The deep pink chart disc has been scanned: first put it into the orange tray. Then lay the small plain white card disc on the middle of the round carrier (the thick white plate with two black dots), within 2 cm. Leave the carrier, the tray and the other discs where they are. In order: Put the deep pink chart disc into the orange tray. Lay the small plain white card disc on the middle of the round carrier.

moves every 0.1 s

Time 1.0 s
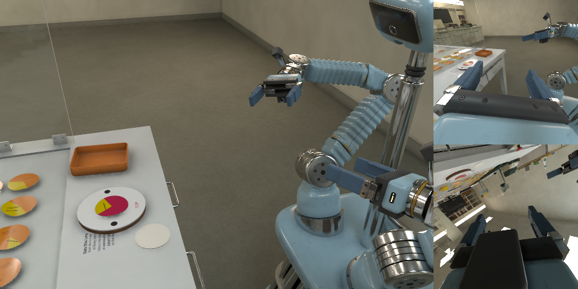C530 R532599475455507411587479454094e636612532 L558599399435507575574525562094e668613386

R500499500 L500499500
R493501497503500503500
R482504492507500508500
R469507486513500514500
R460509482519499521500
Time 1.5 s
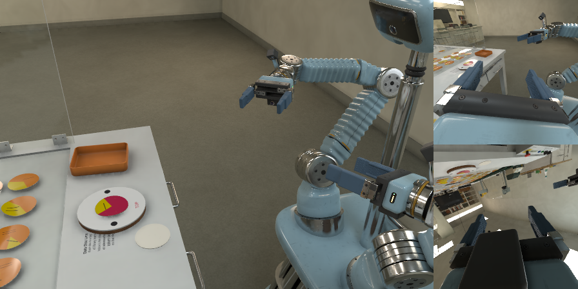C530 R523601471454512412588499453094e630608534 L558599399434507575574525562094e668613386

R455510480524498526500
R453510479527497529500
R451510478530495531500
R452509478532493532500
R454507479532492531500
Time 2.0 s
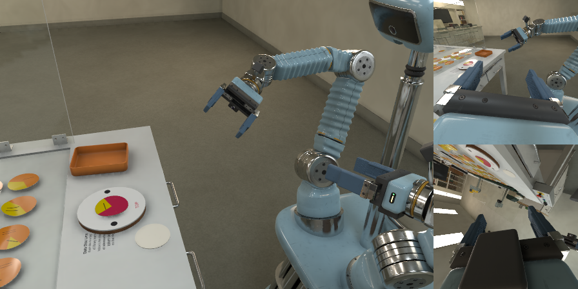C530 R499607460451531419575563478094e605594536 L558599399434507575574525562094e668613386

R456505480532490531500
R458505480532488530500
R459505479532487529500
R459504478533485528500
R460504478533484527500
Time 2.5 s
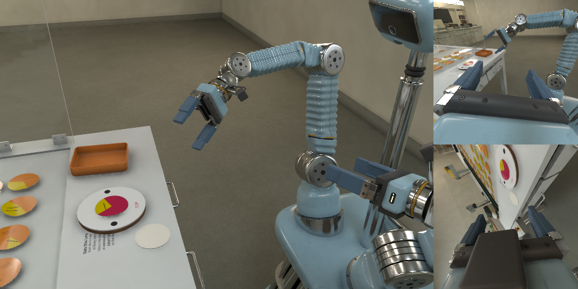C530 R478610448449549429531587538094e579588531 L558599399434507575574525562094e668613386

R460504477533482526500
R460504476532481524500
R459505474532480523500
R458507473532478522500
R458508472532477521500
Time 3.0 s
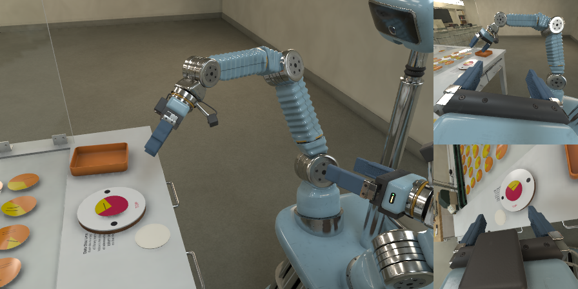C530 R456614434449565443476552582094e547592522 L558599399434507575574525562094e668613386

R457509472531477519500
R459514472529477517500
R461520473526479514500
R468525479521483511500
R478529486514489507500
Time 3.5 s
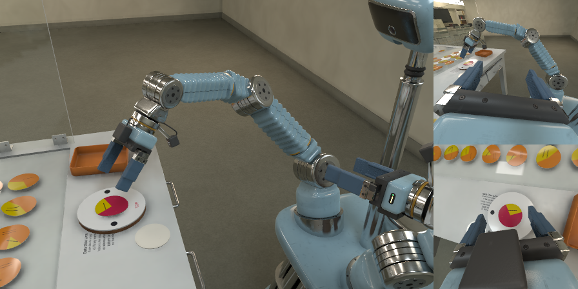C530 R437624421451575457438504578094e523605500 L558599399434507575574525562094e668613386

R488526493507494504500
R495520498
R499513501
R501507502
R501502501
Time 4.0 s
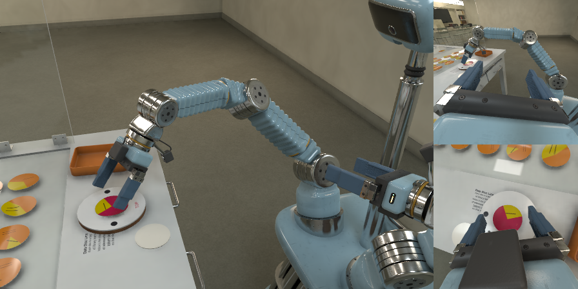C530 R435633420450576458435500576094e520607499 L558599399435507575574525562094e668613386

hold
hold
R501499501
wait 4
R501497501
hold
R501497501
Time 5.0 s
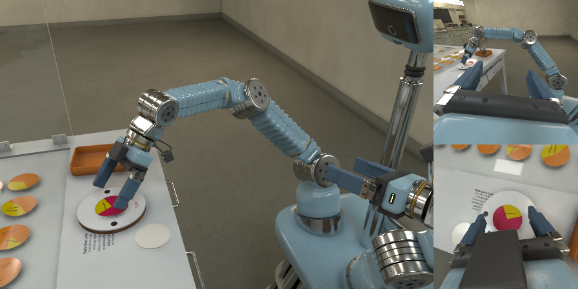C530 R435633420450576458435500576094e520607499 L558599399435507575574525562094e668613386

hold
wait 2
R500500500
R500502500
R499504500
R499504500
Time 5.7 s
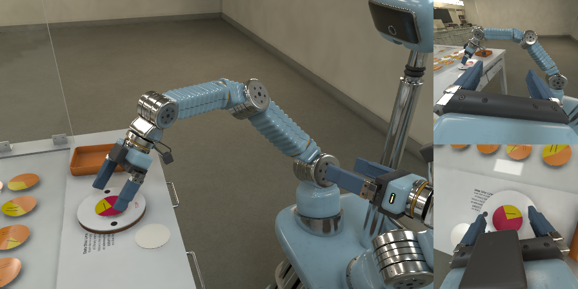C530 R435635420450576458435500576094e520607499 L558599399435507575574525562094e668613386

R499504499
R499504499
R499504500
R500504501
R501503501
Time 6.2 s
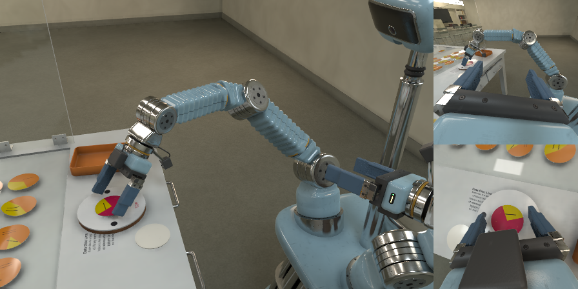C530 R434637419450576458435500576094e519607499 L558599399435507575574525562094e668613386

R501502501
R500502501
R500502501
R501502501
R501502501
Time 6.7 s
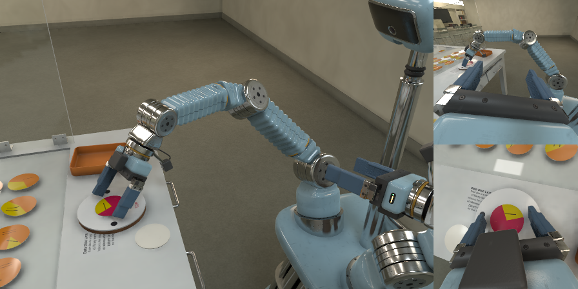C530 R434639419450575457435500576094e520607500 L558599399435507575574525562094e668613386

R501498501
hold
hold
hold
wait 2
R500499500500500500478
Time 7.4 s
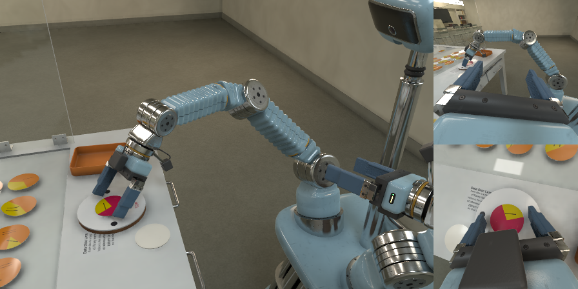C530 R434639419450576458435500576093e520607500 L558599399435507575574525562094e668613386

hold
R501498501
hold
R501497501
R500485501
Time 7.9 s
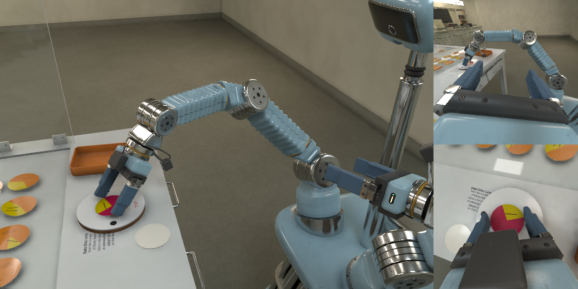C530 R434638419450576458435500576075e520607500 L558599399435507575574525562094e668613386

R501471501
R501475501
R501489500
hold
hold
hold
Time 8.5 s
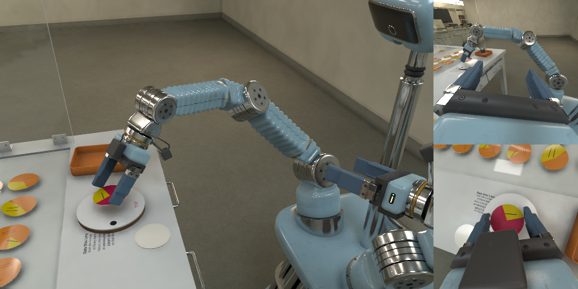C530 R434631419450576458435500576075e520607497 L558599399435507575574525562094e668613386

R497494511500498500500
R493490522500496500500
R489488533499494500500
R487490539499492500500
R485492545499489500500
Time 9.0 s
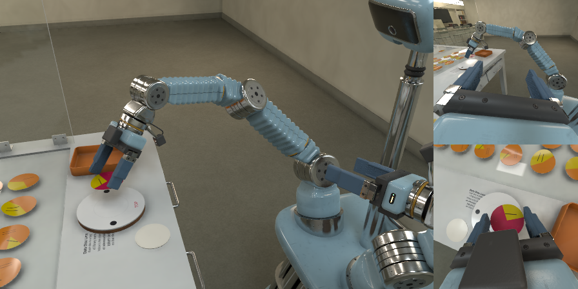C530 R430627431454576453429500570075e518609503 L558599399435507575574525562094e668613386

R484495547500488500500
R484497549500487500500
R484498547499487501500
R487499538499490501500
R490500529499493500500
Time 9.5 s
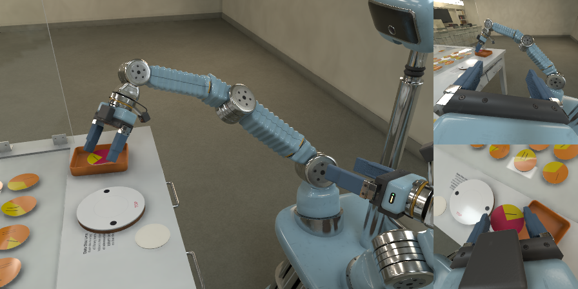C530 R422626454465575444416500554075e511616510 L558599399435507575574525562094e668613386

R493500523500494500500
R492500523500494501500
R493509525499494501500
R492520526499494501500e488517503
R494524521500495501500e496506526
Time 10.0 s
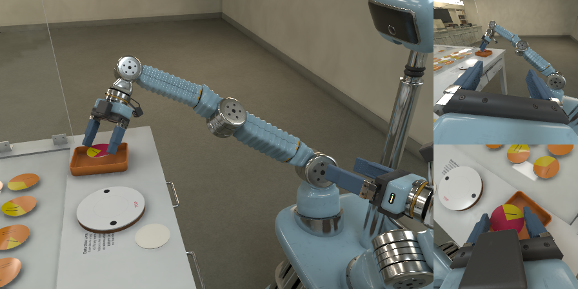C530 R417631467470573439410500544075e505626506 L558599399435507575574525562094e668613386

R497525510500497500500e505498539
R501519504e508494536
R501514501
R501506500
R501501500
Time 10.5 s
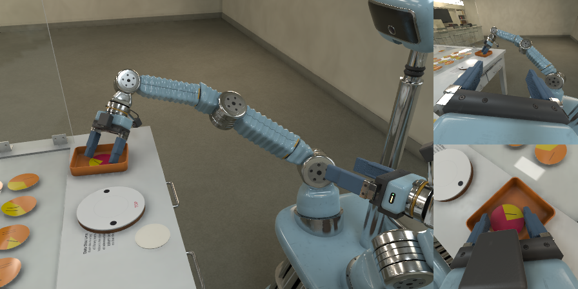C530 R416641470472573438409500541075e506625519 L558599399435507575574525562094e668613386

hold
hold
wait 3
R502498499
hold
R501498500
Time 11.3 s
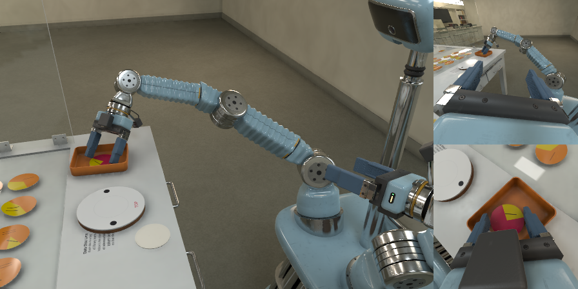C530 R416640469472573438409500541075e507625519 L558599399435507575574525562094e668613386

hold
hold
R501498500500500500514
R501498500500500500506
hold
R501490500
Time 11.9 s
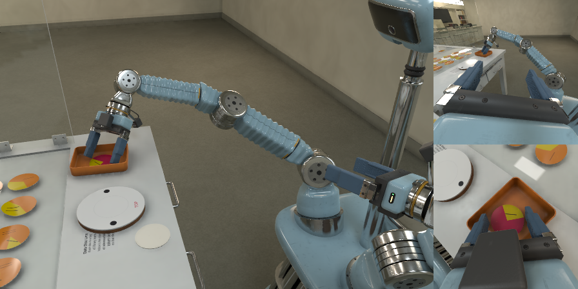C530 R416640469472573438409500541081e507625519 L558599399435507575574525562094e668613386

R501477499
R505468492501503500500
R511466483502507499507
R515472478502509498500
R516485476502510497500
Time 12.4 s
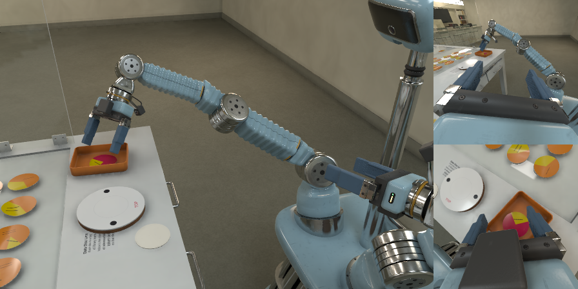C530 R420627464468575442413501548088e508621508 L558599399435507575574525562094e668613386

R516495475502509498500
R517498474502510498500
R522498467502515497500
R526498460502519497500
R528498457502521498500
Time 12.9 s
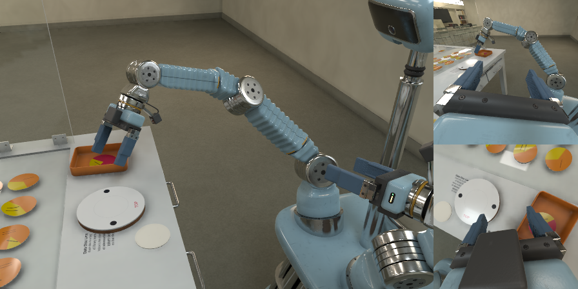C530 R430626447459579454427502568088e519608511 L558599399435507575574525562094e668613386

R528499456502522498500
R529498456502523498500
R529498456502523499500
R529498457501522500500
R528498457500521501500
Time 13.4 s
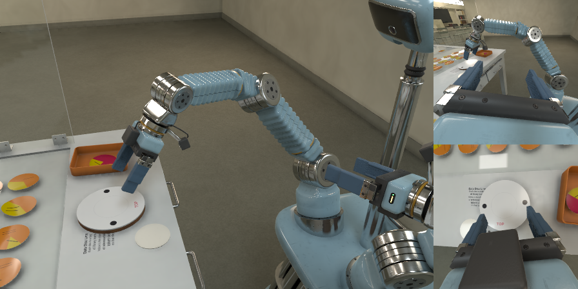C530 R444626424447581476459501591088e528601495 L558599399435507575574525562094e668613386

R529498456500520502500
R529500457500518502500
R527506460500515502500e507510459
R523513466500511501500
R515520478500506501500
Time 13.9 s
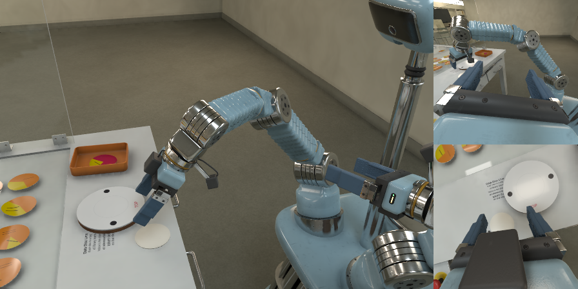C530 R458629403440580493488500599088e533604474 L558599399435507575574525562094e668613386

R509523489
R504519497
R501512500
R501506501
R500503501
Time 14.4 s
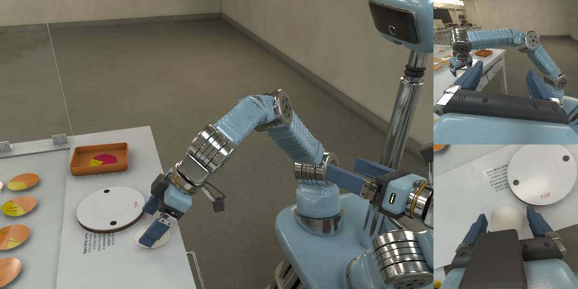C530 R460638400439579494490500599088e533604474 L558599399435507575574525562094e668613386

R501501501
hold
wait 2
R500498501
hold
R500501500
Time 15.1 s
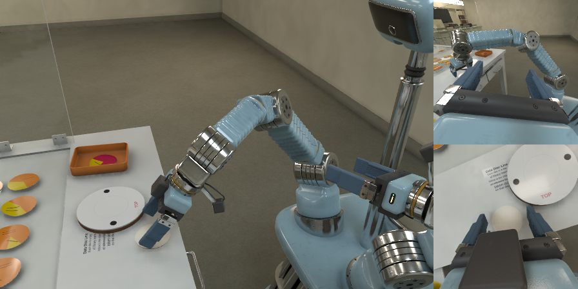C530 R460639400439579494490500599088e533604474 L558599399435507575574525562094e668613386

R500503500
R500504500
R500504501
R500504501
R500503501
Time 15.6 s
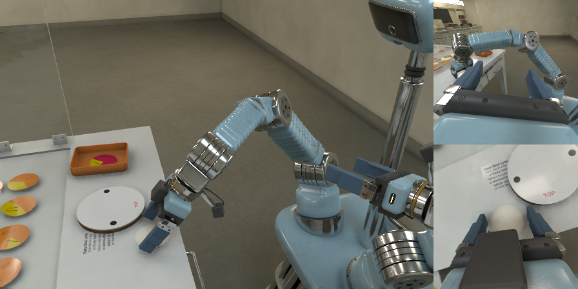C530 R460642400439579494490500599088e533604474 L558599399435507575574525562094e668613386

R501502501
R501502501
R501502501
R500498501
hold
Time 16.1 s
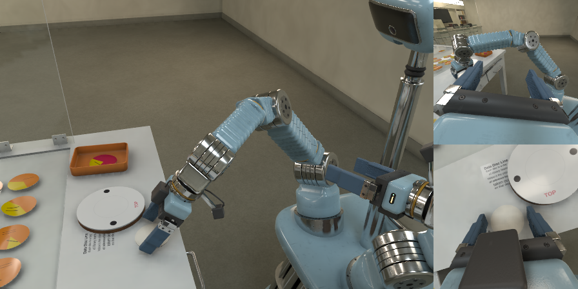C530 R460642400439579494489500599088e532604474 L558599399435507575574525562094e668613386

hold
hold
R501498501
hold
R501499501500500500484
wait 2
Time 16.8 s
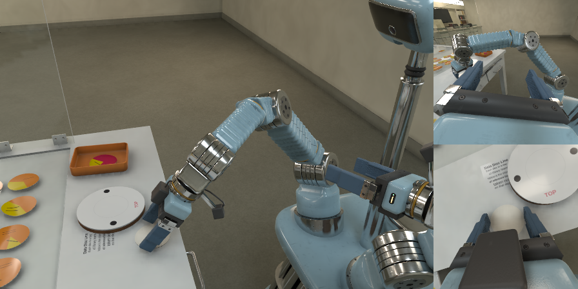C530 R460642400439579494490500599075e532604474 L558599399435507575574525562094e668613386

hold
R500497501
R500486501
R501472501
R502474501
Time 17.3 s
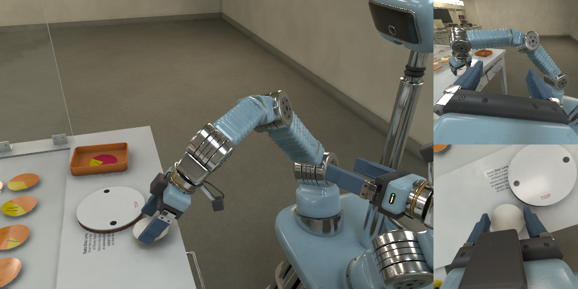C530 R460635400439579494489500599075e533604473 L558599399435507575574525562094e668613386

hold
hold
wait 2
R500498501
hold
R494495506500498500500
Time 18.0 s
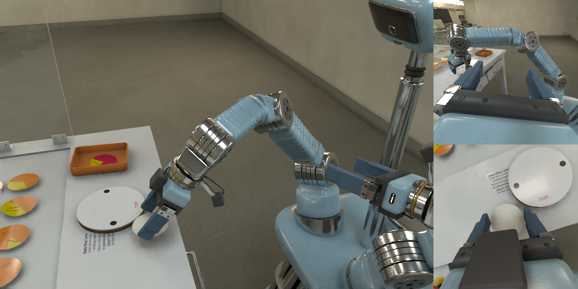C530 R460634400439579494490500599075e533604472 L558599399435507575574525562094e668613386

R487492512500496500500
R478490519499493500500
R472491522499490500500
R466493527500488501500
R465497529500486501500
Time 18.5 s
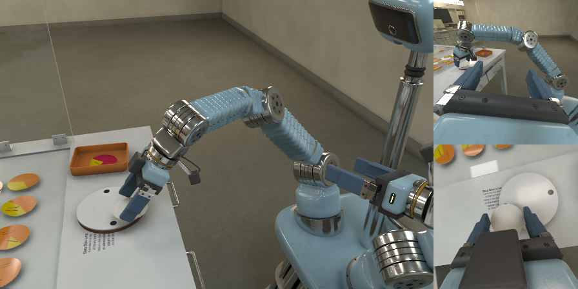C530 R446631410441579484473500596075e528605480 L558599399435507575574525562094e668613386

R467500528499487502500
R470504526499489502500
R477510519499492501500
R486514512499495501500
R494513506
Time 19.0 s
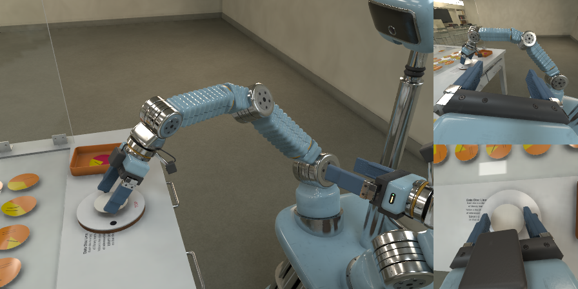C530 R434636420443578474458500591075e522606491 L558599399435507575574525562094e668613386

R498510503
R500505502500500500500
hold
R501499501
hold
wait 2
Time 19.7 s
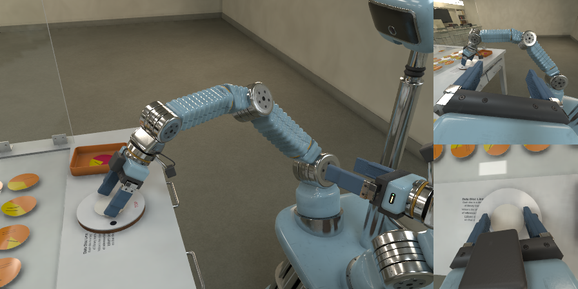C530 R433639420443578474458500591075e522606492 L558599399435507575574525562094e668613386

R501498500500500500513
hold
hold
hold
R500498501500500500506
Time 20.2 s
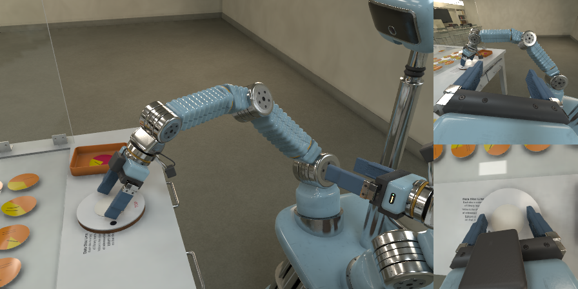C530 R433639420443578474458500591093e522606492 L558599399435507575574525562094e668613386

R501488502
R504476502
R511465505
R519461509
R526459513
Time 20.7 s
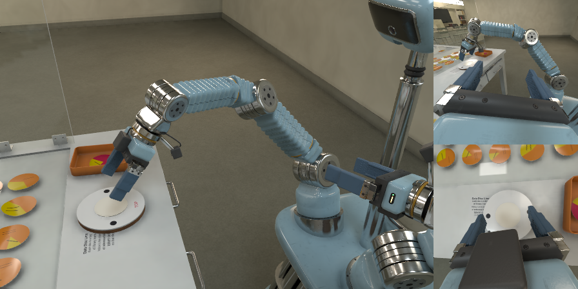C530 R439625422443578474458500591094e525604492 L558599399435507575574525562094e668613386

R529462515
R527468513
R522475510
R514485506
hold
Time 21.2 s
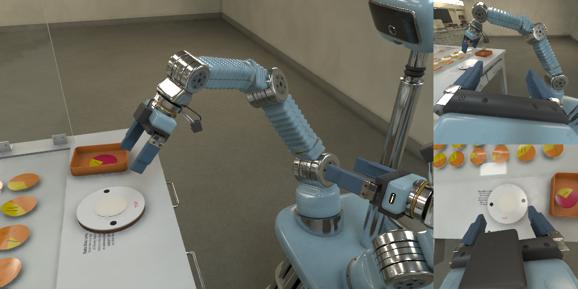C530 R449612427443578474458500591094e533598497 L558599399435507575574525562094e668613386

hold
hold
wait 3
R500499502
hold
hold
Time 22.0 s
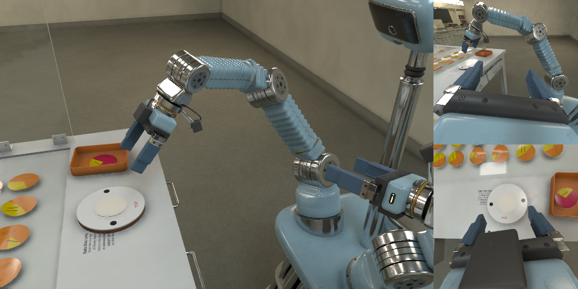C530 R449613427443578474458500591094e533597497 L558599399435507575574525562094e668613386

hold
hold
hold
hold
hold
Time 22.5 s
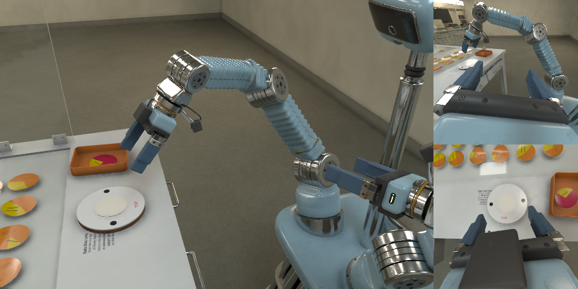C530 R449612427443578474458500591094e533597497 L558599399435507575574525562094e668613386

hold
hold
hold
hold
hold
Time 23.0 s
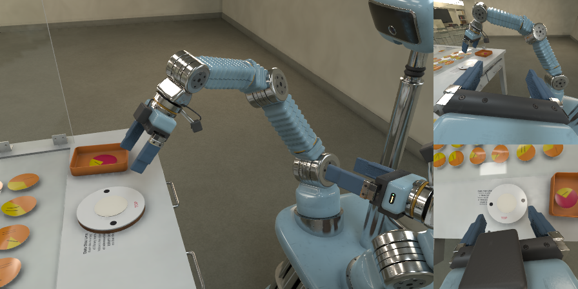C530 R449612427443578474458500591094e533597497 L558599399435507575574525562094e668613386

done
